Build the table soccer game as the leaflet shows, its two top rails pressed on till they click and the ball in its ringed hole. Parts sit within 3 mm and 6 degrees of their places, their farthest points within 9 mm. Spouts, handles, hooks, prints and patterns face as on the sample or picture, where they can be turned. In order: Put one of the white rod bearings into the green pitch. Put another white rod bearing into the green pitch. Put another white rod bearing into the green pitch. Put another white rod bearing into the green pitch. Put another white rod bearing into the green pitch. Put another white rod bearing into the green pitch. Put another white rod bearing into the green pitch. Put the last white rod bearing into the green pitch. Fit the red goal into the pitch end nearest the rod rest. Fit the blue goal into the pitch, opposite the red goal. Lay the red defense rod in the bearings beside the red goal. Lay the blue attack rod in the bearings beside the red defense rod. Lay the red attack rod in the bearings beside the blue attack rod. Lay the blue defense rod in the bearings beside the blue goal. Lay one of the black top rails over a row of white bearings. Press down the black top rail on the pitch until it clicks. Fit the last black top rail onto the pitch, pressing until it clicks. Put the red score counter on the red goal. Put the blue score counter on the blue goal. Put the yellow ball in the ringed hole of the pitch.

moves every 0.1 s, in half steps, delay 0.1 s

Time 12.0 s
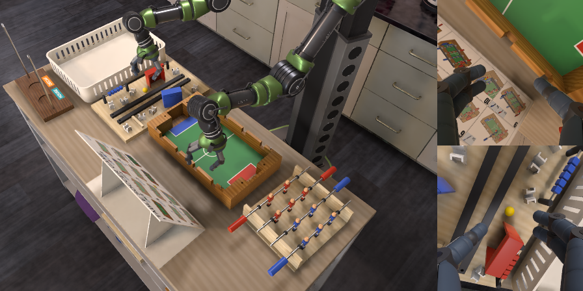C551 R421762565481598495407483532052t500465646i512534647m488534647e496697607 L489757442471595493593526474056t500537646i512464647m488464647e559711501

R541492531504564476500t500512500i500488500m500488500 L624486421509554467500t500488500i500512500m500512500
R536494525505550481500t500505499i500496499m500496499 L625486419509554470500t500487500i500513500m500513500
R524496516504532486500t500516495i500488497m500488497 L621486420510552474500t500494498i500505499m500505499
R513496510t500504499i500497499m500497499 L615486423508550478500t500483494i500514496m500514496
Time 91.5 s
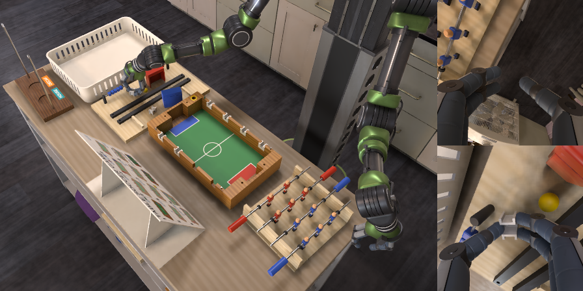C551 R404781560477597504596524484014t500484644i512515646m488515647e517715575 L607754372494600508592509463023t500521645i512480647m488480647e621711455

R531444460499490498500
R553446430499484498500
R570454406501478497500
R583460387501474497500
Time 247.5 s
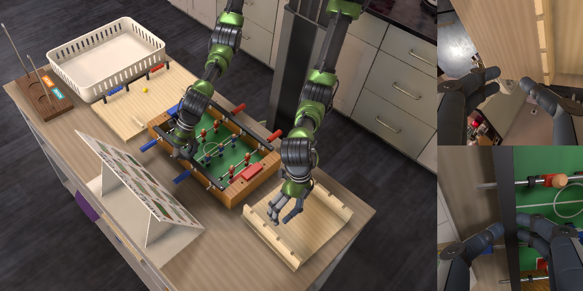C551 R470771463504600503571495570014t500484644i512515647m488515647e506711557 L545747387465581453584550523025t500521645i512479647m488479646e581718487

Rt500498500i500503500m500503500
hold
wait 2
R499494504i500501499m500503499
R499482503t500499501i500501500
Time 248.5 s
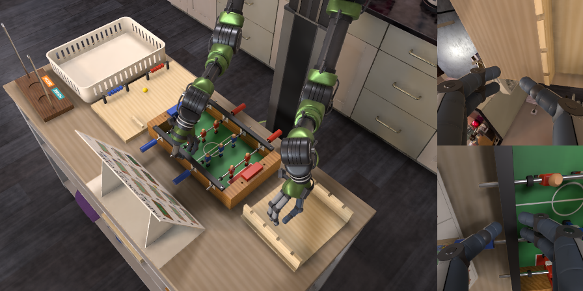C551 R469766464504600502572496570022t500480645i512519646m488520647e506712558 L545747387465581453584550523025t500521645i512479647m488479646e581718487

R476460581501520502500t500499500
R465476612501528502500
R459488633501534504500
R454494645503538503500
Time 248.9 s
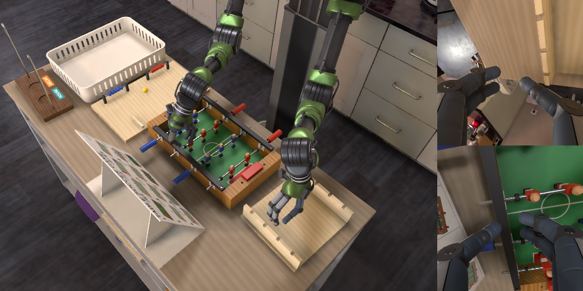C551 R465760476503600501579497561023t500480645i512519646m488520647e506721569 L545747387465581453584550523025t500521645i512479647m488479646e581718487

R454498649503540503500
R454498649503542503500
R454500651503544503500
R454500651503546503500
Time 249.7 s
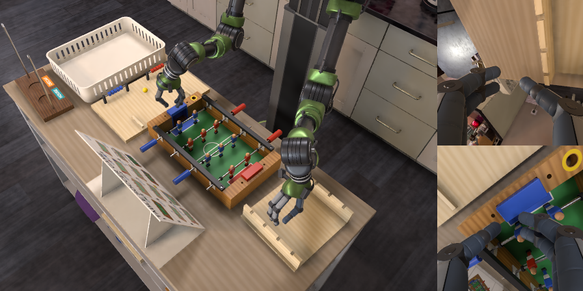C551 R450760524500600501599499517023t500480645i512519646m488520647e510735597 L545747387465581453584550523025t500521645i512479647m488479646e581718487

R454516649503552503500
R453520648503554503500
R453522648501556504500
R453522648501558504500
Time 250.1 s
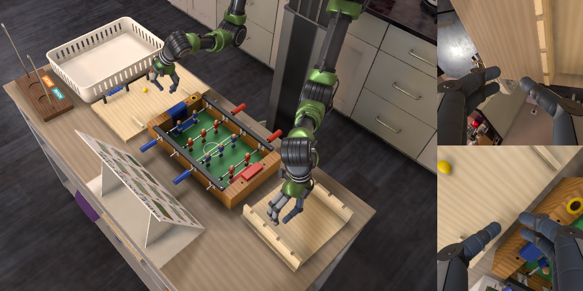C551 R442762548499600502599501487023t500480645i512519646m488520647e513737607 L545747387465581453584550523025t500521645i512479647m488479646e581718487

R455522647501558504500
R455522647501560504500
R455522647502560506500
R456522643502560506500
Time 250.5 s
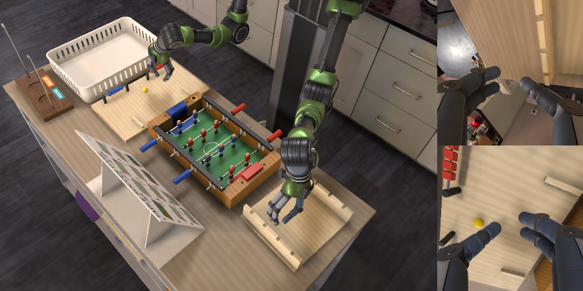C551 R435766571498600502589503455023t500480645i512519646m488520647e515738614 L545747387465581453584550523025t500521645i512479647m488479646e581718487

R460520631499556504500
R469516605501544504500
R478512576501532502500
R487506544501518502500
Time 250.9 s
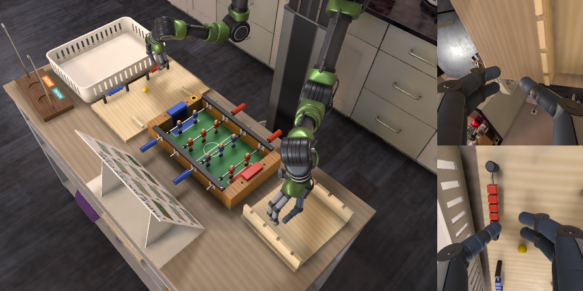C551 R428769591497600503572504431023t500480645i512519646m488520647e516739617 L545747387465581453584550523025t500521645i512479647m488479646e580718487

hold
hold
hold
hold
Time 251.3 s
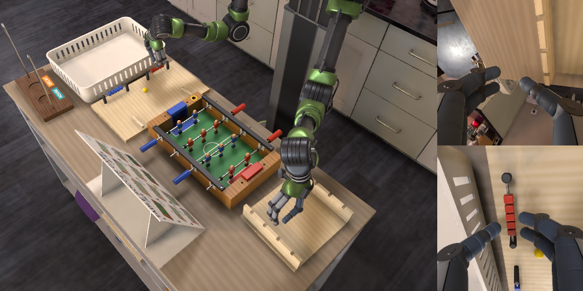C551 R427770595496600503568505427023t500480645i512519646m488520647e516739617 L545747387465581453584550523025t500521645i512479647m488479646e580718487

hold
hold
R500500500
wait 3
R501508502
R501516504
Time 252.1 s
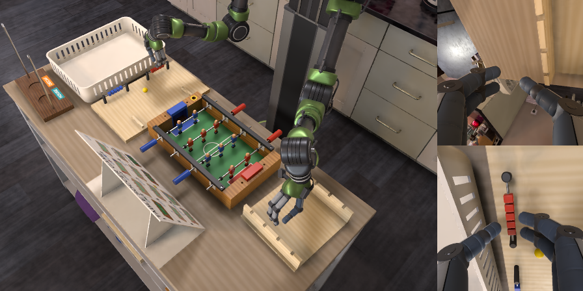C551 R427770594496600503568505427023t500480645i512519646m488520647e516739617 L545747387465581453584550523025t500521645i512479647m488479646e580718487

R501532504499502498500
R501540504
R501540502
R501534502
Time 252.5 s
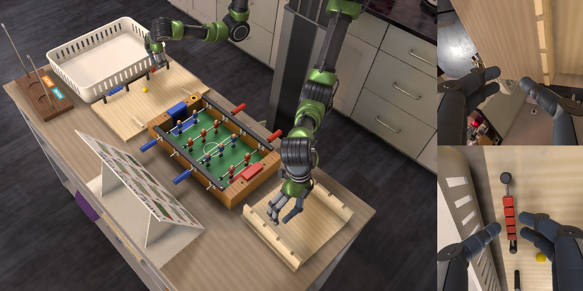C551 R427775595497600503568504427023t500480645i512519646m488520647e516739617 L545747387465581453584550523025t500521645i512479647m488479646e580718487

hold
R503510501
hold
hold
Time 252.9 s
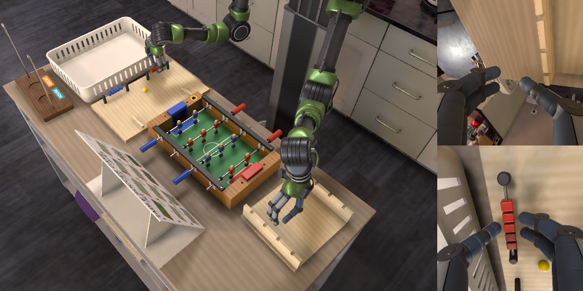C551 R427778595497600503568504427023t500480645i512519646m488520647e517739618 L545747387465581453584550523025t500521645i512479647m488479646e580718487

hold
Rt500504500i500496500m500495499
Rt500505500m500494499
Rt500505500i500496500
Rt500505500i500496500m500495500
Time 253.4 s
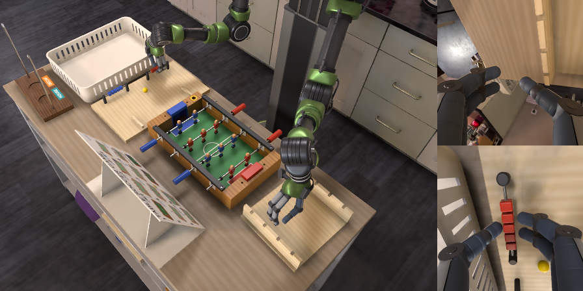C551 R427778595497600503568504427015t500484645i512516646m488516646e517739618 L545747387465581453584550523025t500521645i512479647m488479646e580718487

Rt500505500i500496500m500496500
Rt500499500i500496500m500501500
Rt500503498i500498499m500498499
Rt500510495i500494497m500493497
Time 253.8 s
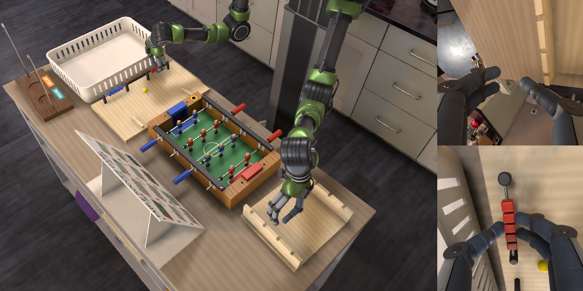C551 R427778595497600503568504427012t500485646i512514647m488515647e517739618 L545747387465581453584550523025t500521645i512479647m488479646e580718487

Rt500516493i500491496m500489496
Rt500516493i500489495m500488495
R501498502t500514494i500488495
R501488504m500487495
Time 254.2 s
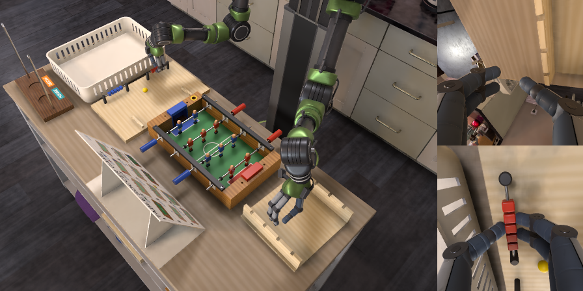C551 R427778595497600503568504427009t500488644i512514646m488514646e517739618 L545747387465581453584550523025t500521645i512479647m488479646e580718487

R501476502
R501454496499502503500
R500434485496506506500
R500422460492516515500
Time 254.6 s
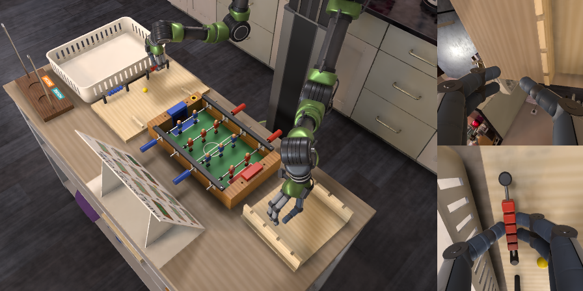C551 R427774594497600503567504426009t500488644i512514646m488514646e516739617 L545747387465581453584550523025t500521645i512479647m488479646e580718487

R501420432485526524500
R503424400477538533500
R506428381467544536500
R505432366459546536500
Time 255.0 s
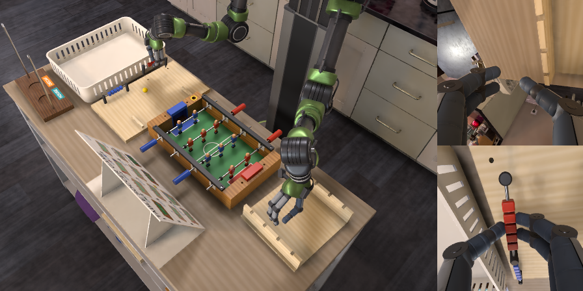C551 R427760580480598494552505415009t500488644i512514646m488514646e513738614 L545747387465581453584550523025t500521645i512479647m488479646e580718487

R508434361452544532500
R508436361447538530500
R506436362442534527500
R504436364438530524500
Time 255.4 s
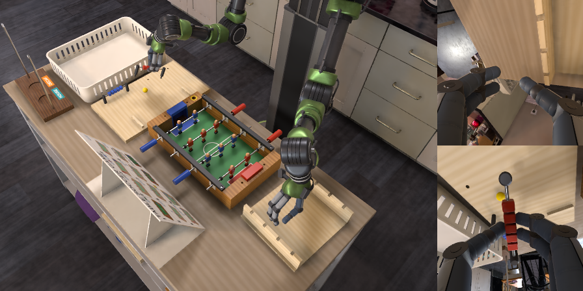C551 R427751559461589477533491406009t500488644i512514646m488514646e511737608 L545747387465581453584550523025t500521645i512479647m488479646e580718487

R506436363435526521500
R515440363435524513500
R525446362435520502500
R537454362436520491500
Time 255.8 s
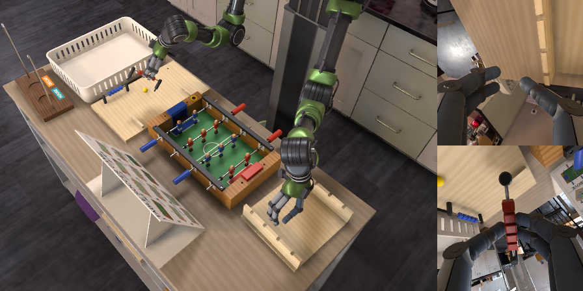C551 R428741536447573456522461410009t500488644i512514646m488514646e509736602 L545747387465581453584550523025t500521645i512479647m488479646e581718487

R550462362438518482500
R562472366441516473500
R573482369445516465500
R583490372450516457500
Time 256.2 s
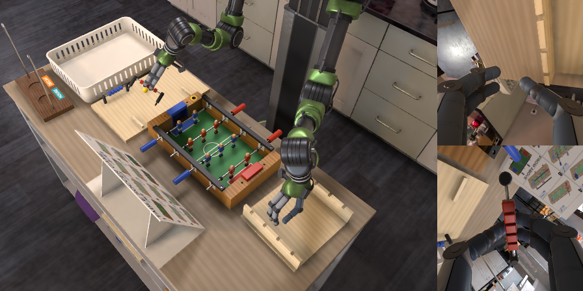C551 R436735512448560439508432427009t500488644i512514646m488514646e508733595 L545747387465581453584550523025t500521645i512479647m488479646e581718487

R591498378454516450500
R599502384462516441500
R606508392468518435500
R612508399475520430500
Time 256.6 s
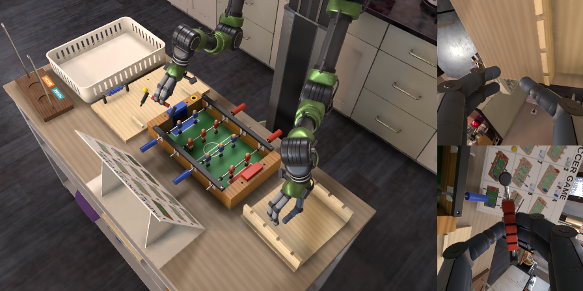C551 R451734492457556429480418447009t500488644i512514646m488514646e507731587 L545747387465581453584550523025t500521645i512479647m488479646e581718487

R619510405482524426500t500513495
R620510417492528423500
R620510428500532422500
R616512444511534425500
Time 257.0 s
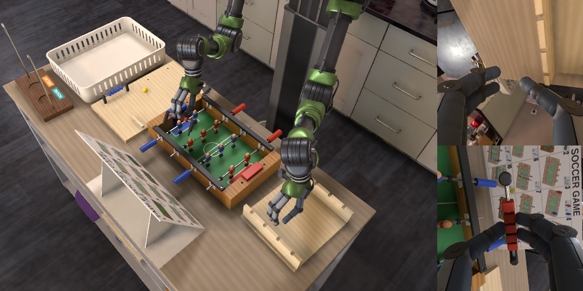C551 R470736476471564429441429460009t500487645i512514646m488513646e507726578 L545747387465581453584550523025t500521645i512479647m488479646e581718487

R612516457519538429500
R607520474530542436500
R600524484537544440500
R592528493544546446500
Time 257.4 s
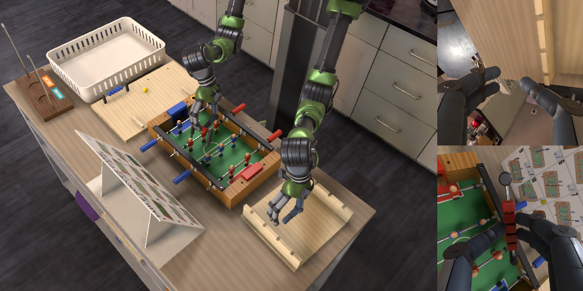C551 R489739469485580442412462471009t500487645i512514646m488513646e508722570 L545747387465581453584550523025t500521645i512479647m488479646e580718487

R589532496547550451500
R587534491547556457500
R587534482545560462500
R584536473541566470500
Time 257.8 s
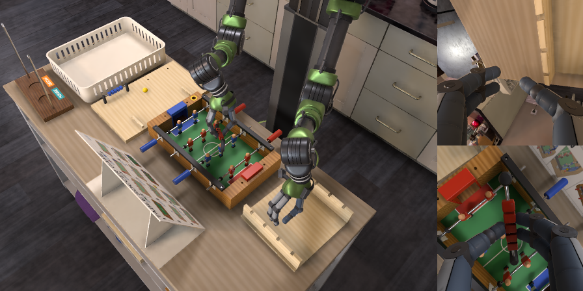C551 R503745467495595468401493493009t500487645i512514646m488513646e510717563 L545747387465581453584550523025t500521645i512479647m488479646e581718487

R583538465538570475500
R582538455534574481500
R581538444529576484500
R577536433522576489500
